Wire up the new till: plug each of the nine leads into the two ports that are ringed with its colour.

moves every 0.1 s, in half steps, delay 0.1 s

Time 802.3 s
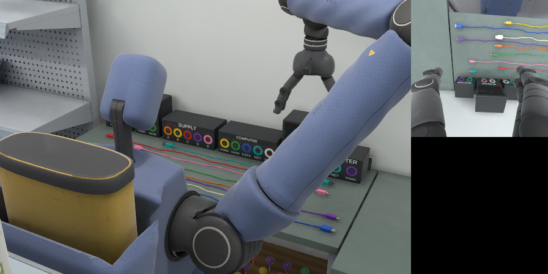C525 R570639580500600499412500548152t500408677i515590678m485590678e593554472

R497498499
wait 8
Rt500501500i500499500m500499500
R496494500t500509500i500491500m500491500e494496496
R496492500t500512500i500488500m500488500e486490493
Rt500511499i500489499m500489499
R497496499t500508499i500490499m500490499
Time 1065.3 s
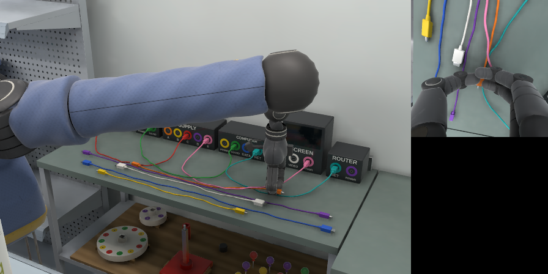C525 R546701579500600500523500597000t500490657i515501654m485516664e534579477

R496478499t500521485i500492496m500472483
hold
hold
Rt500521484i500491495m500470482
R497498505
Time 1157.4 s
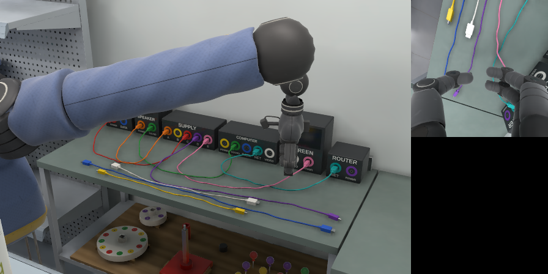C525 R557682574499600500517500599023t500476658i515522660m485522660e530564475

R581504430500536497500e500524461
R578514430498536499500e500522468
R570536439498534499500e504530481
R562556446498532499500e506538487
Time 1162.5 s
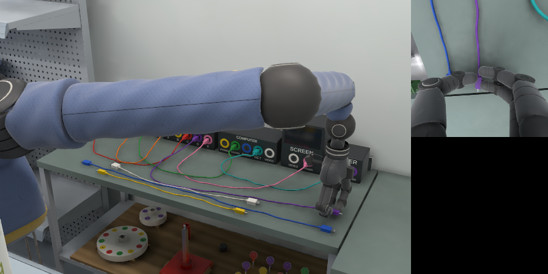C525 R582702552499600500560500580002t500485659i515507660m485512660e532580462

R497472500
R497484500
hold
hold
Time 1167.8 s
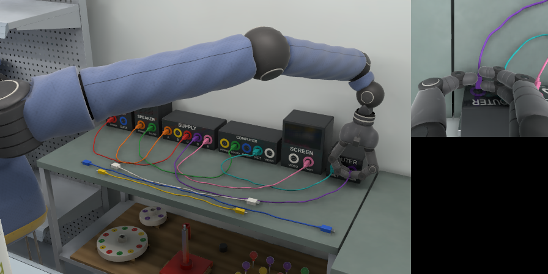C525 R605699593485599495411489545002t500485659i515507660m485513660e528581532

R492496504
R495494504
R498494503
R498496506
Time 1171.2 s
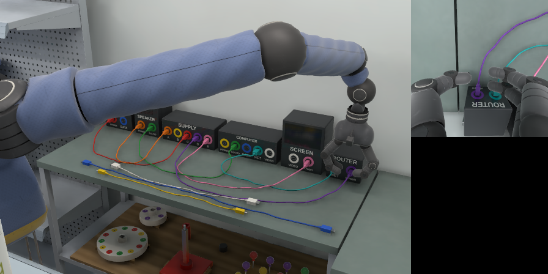C525 R600692584496600501412496546031t500473658i515526660m485527660e533573506

R480496469
hold
hold
hold
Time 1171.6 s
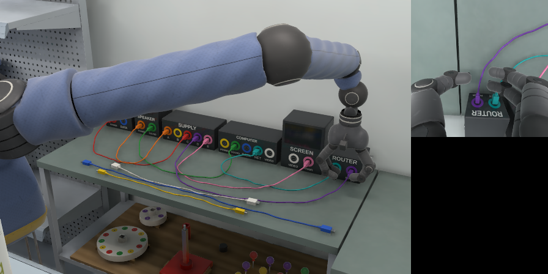C525 R597692579500600500412500548030t500473658i515526660m485526660e533571495

hold
hold
R497494498
R497494498
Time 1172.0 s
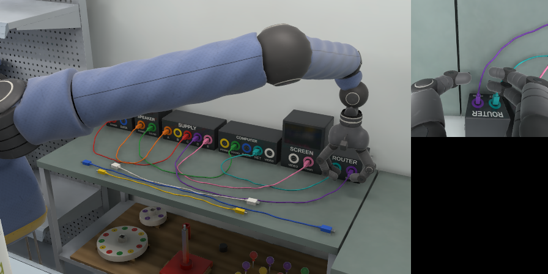C525 R597692578500600500412500548030t500473658i515526660m485526660e533571495

hold
hold
R489468502500496500500
R478440504501490498500
R456430511501486498500
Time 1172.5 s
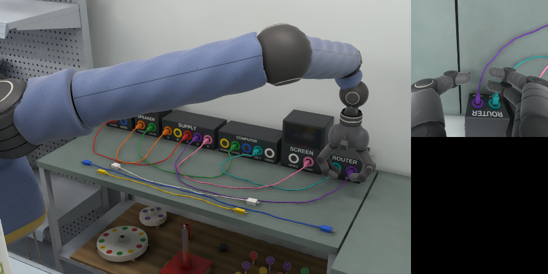C525 R597690578499600500412499547030t500473658i515526660m485526660e533570494

R436446514500482500500
R415468524499480502500
R402488529497478500500e496486499
R391498531499478502500e497488500
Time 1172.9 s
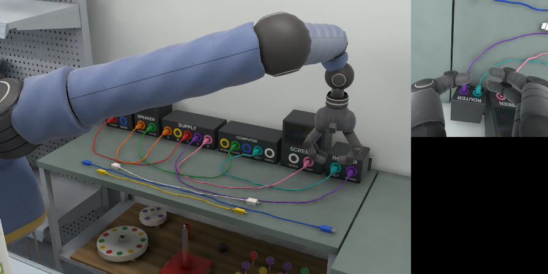C525 R585679582500600501407500536030t500473658i515526660m485526660e531564489

R391496531500478500500
R392496529500478500500
R390498528499476502500
R392498529500476503500e497494518
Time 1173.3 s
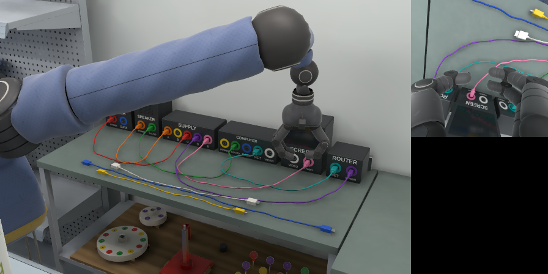C525 R562679588501600500402501520030t500473658i515526660m485526660e531561488

R393498530500478503500e496490519
R391498531500478503500e497492525
R391496531500478503500e498494528
R392498529499478502500e497494532
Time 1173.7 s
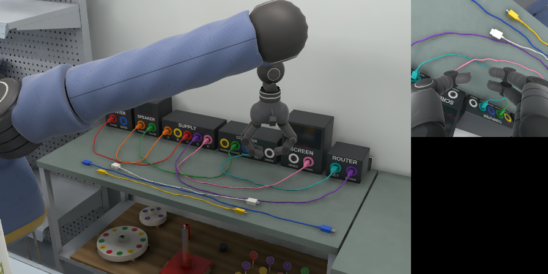C525 R540679594501600500400501503030t500473658i515526660m485526660e530558491

R392498529500478500500e496494537
R393496530502476501500e495494543
R393496530500476503500e494490544
R392498529499478502500
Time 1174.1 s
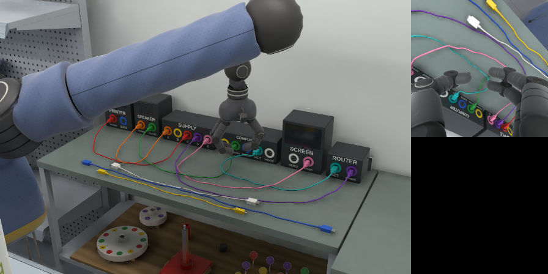C525 R518679601501600500401501486030t500473658i515526660m485526660e528556499

R392498529499478502500
R392498529500478503500
R392498529500478503500e487490557
R392498529500478500500
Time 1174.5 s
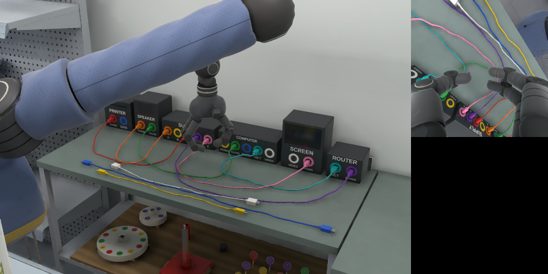C525 R495679607500600500405500470030t500473658i515526660m485526660e526553511

R391496531500476500500
R391498531499476502500e480494571
R393498530500478503500e475492570
R392498529502478501500e471492573
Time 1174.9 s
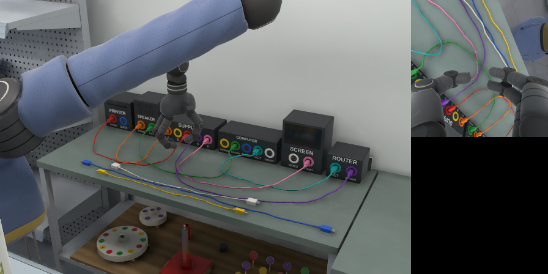C525 R473679614500600500411500454030t500473658i515526660m485526660e521550527

R393498528502478501500e469496576
R393498528500478500500e464494580
R395500529499478502500
R395510529499476502500
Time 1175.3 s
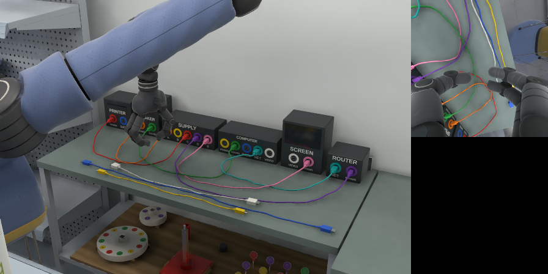C525 R451679620501600500420501441030t500473658i515526660m485526660e513547545

R399524529502476501500
R408548526502474501500e460530585
R422566521500476500500e466542581
R440572516500478500500e474552569
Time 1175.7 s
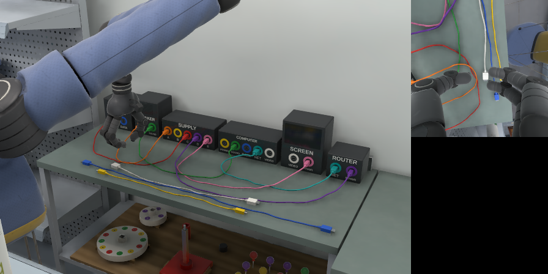C525 R430685626500600500432500427030t500473658i515526660m485526660e503550564

R452566513502482501500e479550554
R472540505502488501500
hold
R497498498
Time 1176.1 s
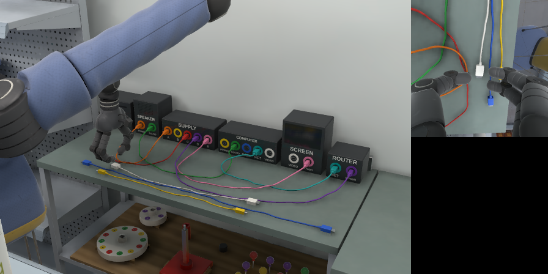C525 R420698629500600500442500419030t500473658i515526660m485526660e498558577

hold
hold
hold
R499500502
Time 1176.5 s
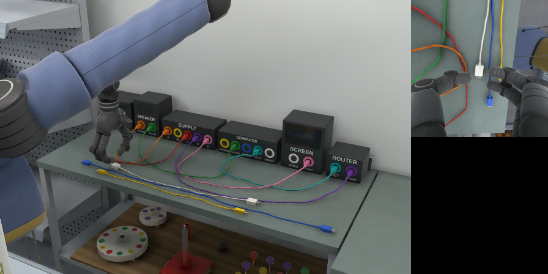C525 R420698629500600500442500418030t500473658i515526660m485526660e498559577

R498500503
hold
R497498500
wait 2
R512508489
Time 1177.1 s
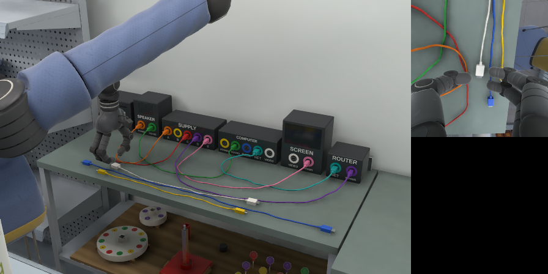C525 R420699629500600500442500418030t500473658i515526660m485526660e498559577

R525520481
R528526481
R520526485
R507526493
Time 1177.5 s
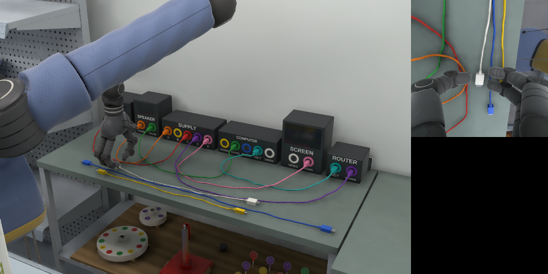C525 R424702627500600500442500418030t500473658i515526660m485526660e502562574

R494524501
R482512512e490510518
R474500516e482500522
R478500514
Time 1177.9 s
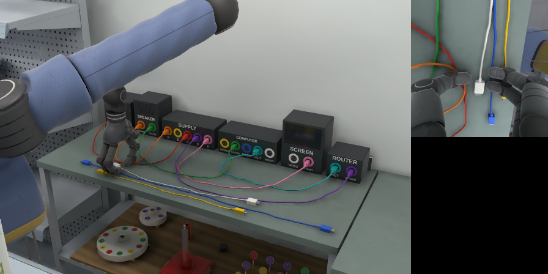C525 R425707626500600500442500418030t500473658i515525659m485525659e502565575

Ri500501501
Rm500501501
hold
hold
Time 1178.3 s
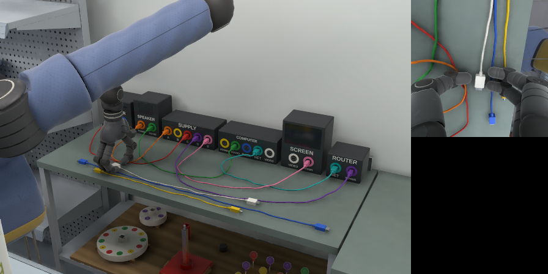C525 R422707628500600500442500418030t500473658i515525659m485525660e500565577

Ri500502502
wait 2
Rm500501501
hold
Rt500505500i500496501m500496501
hold
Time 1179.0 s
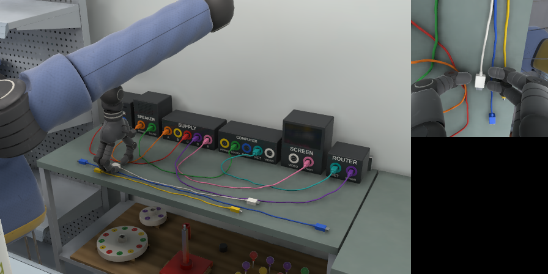C525 R422707628500600500442500418030t500473658i515525660m485525660e500565577

Ri500495500m500495500
Rt500503500i500495500m500495500
Ri500495500m500495500
Rt500503500i500495500m500495500
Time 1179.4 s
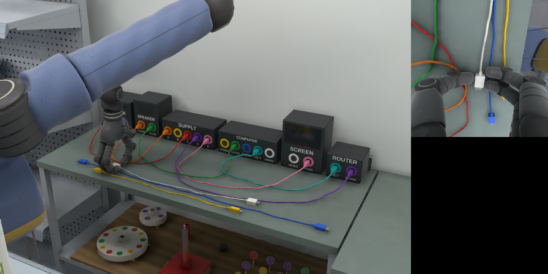C525 R422707628500600500442500418019t500478659i515520660m485520660e500565577

Rt500503500i500496500m500495500
Rt500498500i500496500m500501500
Rt500498500i500496501
Ri500496501
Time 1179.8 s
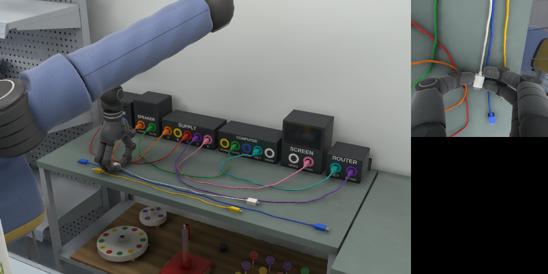C525 R422707628500600500442500418015t500479659i515515659m485518660e500565577

Ri500496501
Ri500495501
hold
Ri500495500
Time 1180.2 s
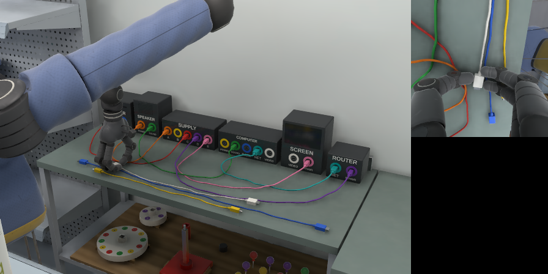C525 R422707628500600500442500418014t500478659i515511660m485518659e500565577

Rt500503499i500499499m500500501
Rt500512494i500493496m500493497
Rt500520489i500486492m500486493
Rt500524485i500482489m500482490
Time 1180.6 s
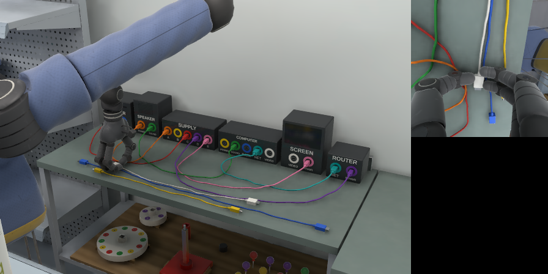C525 R422707628500600500442500418010t500481658i515509659m485517659e500565577

Rt500523486
Ri500481488m500481490
Rt500523485i500480488
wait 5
R497494500
R497486500
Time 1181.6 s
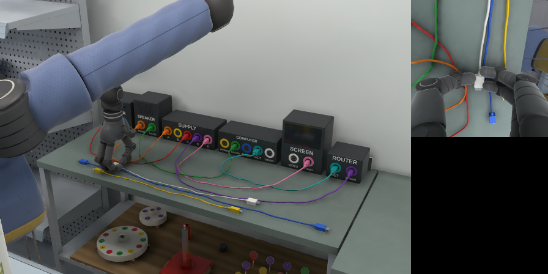C525 R422707628500600500442500418009t500482658i515509660m485517659e500565577

R498478499
R498470499
R497466500
R497466500
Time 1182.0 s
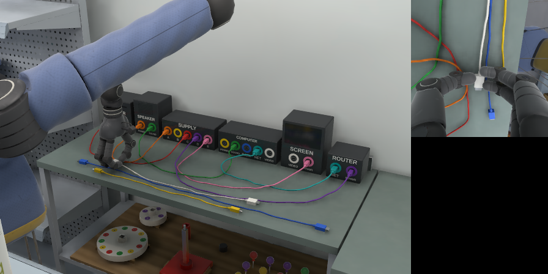C525 R422703628500600500442500418009t500482658i515509660m485517659e500562576

R497470500
R498482499
hold
hold
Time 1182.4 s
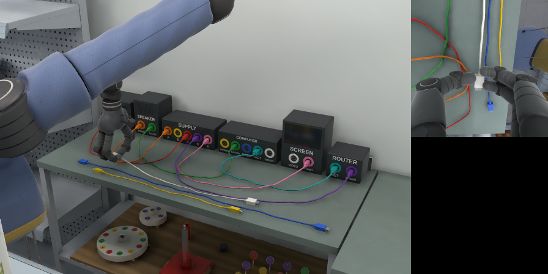C525 R422697628500600500442500418009t500482658i515509660m485517659e500558574

hold
R514478498498514499500
R534458497498530499500e518476464
R545450495497538500500e524472451
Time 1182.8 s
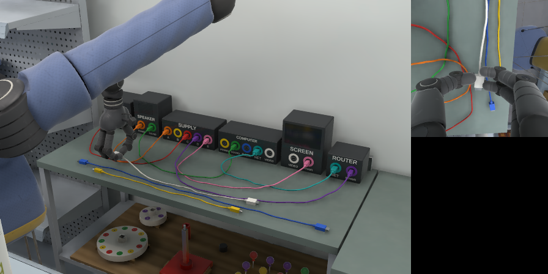C525 R425695628500600500437500423009t500482658i515509660m485517659e500558573

R551452494497540500500
R563460493497540500500
R579466492496538499500
R593480489496536499500e540496433
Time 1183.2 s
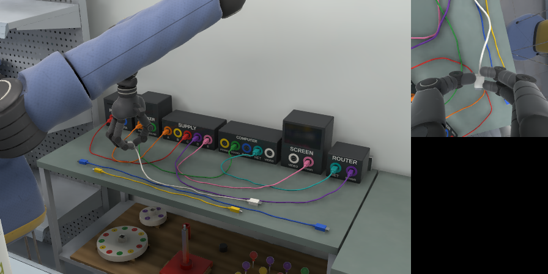C525 R438686626499600498417498444009t500482658i515509660m485517659e506552561

R603490489498532499500
R607496487498530499500
R610496486497530500500
R610498486497530500500e533512435
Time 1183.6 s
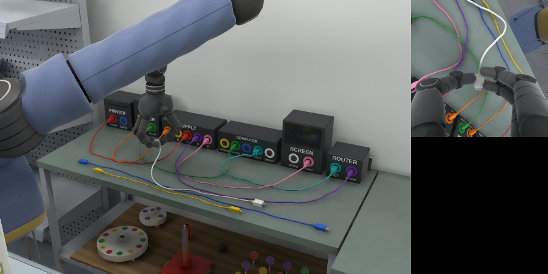C525 R460684624498600496406497465009t500482658i515509660m485517659e515553546

R610498486498532499500e528510439
R608496488498532499500e526512442
R607496487498530499500e523516446
R610496486498530499500e521516449
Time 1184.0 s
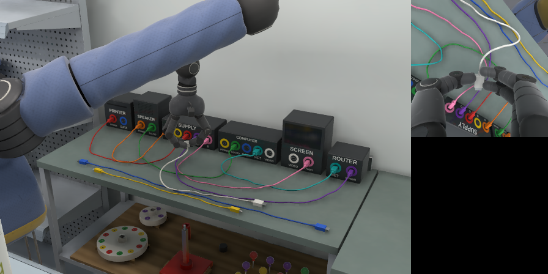C525 R483684621496600495401495488009t500482658i515509660m485517659e522555533

R610498486498530499500e519516455
R608496488498530499500e517518461
R607498487498530499500e514516466
R605502486498530499500e512518472
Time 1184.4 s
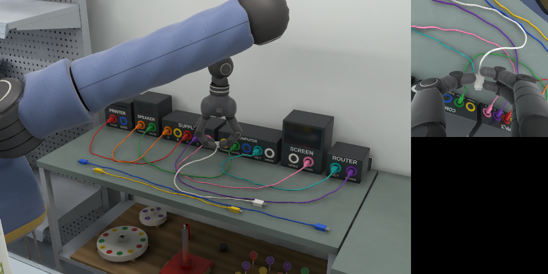C525 R507684618494600495401495510009t500482658i515509660m485517659e526558522

R605508490498532499500e511522481
R596522496499532502500e512532494
R585538501499532502500e511540505
R573546504498530499500
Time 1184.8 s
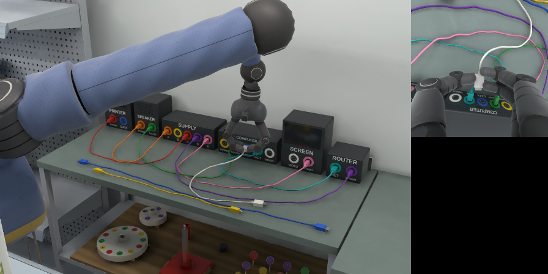C525 R529688616491599495406493533009t500482658i515509660m485517659e528562518

R556544507500526497500
R531526505501516498500
hold
R496496499
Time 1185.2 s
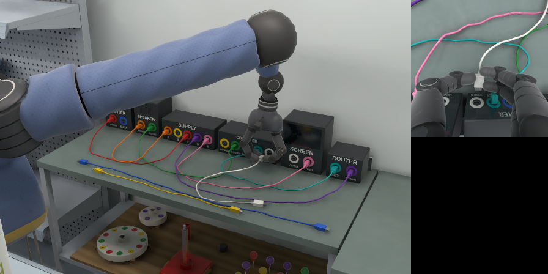C525 R540696617490599496412493547009t500482658i515509660m485517659e530570519

hold
hold
hold
R505496511
